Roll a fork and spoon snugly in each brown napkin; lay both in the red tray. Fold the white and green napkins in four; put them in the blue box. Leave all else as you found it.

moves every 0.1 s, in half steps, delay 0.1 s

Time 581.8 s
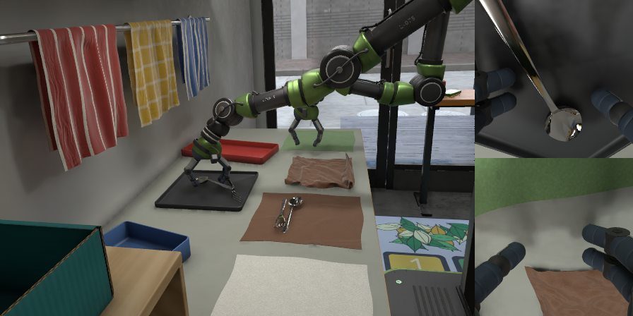C519 R558620619500600500595500468050t500466645i512533647m488533646e661577609 L470626550495599511403498475064t500541640i512460641m488460641e567540525

R537492493 L542472476t500498500i500501500m500501500
R543492492 L545466475t500496499i500503499m500502499
R543492492 L545466475t500495494i500504494m500504494
R543492492 L543468475t500496493i500504493m500504493
R542492494 L543470475t500498494i500503494m500503494
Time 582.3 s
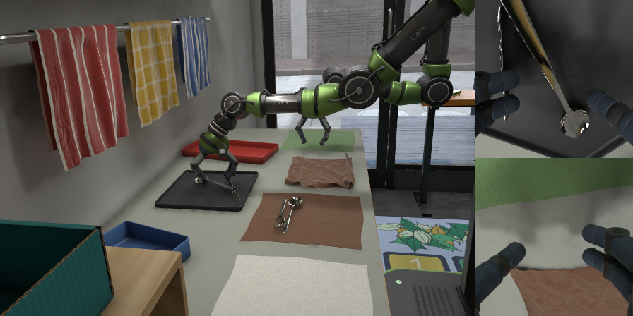C519 R565618617500600500595500468050t500466645i512533647m488533646e668577609 L476620545495599511403498475053t500535636i512465637m488465637e579553521

R539492493 L542472476t500497497i500503497m500504497
R530494495 L531480482t500501500i500499500m500499500
L519488492t500498499i500501499m500501499
Lt500497500i500503500m500503500
Lt500497499i500502499m500502499
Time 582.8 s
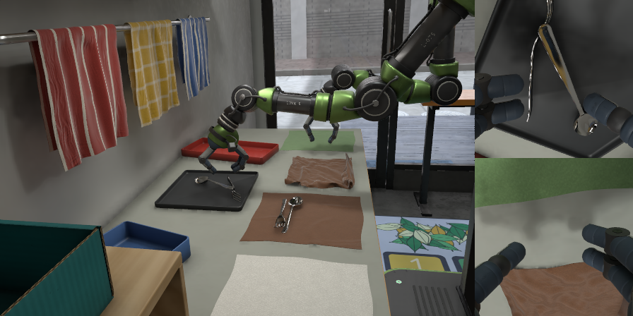C519 R571616615499600500595500468050t500466645i512533647m488533646e674577609 L483615540495599511403498475047t500532630i512468631m488469631e587560517

Lt500496498i500503499m500503499
Lt500499500i500501500m500501500
R503502503 Lt500498500i500502500m500501500
Lt500501501i500501501
R505502503 L500502500
hold
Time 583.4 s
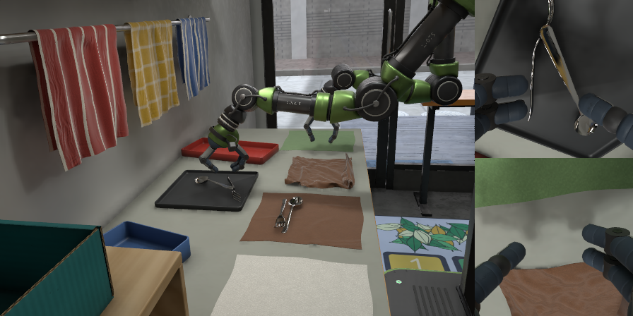C519 R571616615500600500595500468050t500466645i512533647m488533646e674577608 L483615540495599511403498475039t500528629i512472631m488472630e587560517

hold
hold
hold
B504500500
B514500500
B526500501
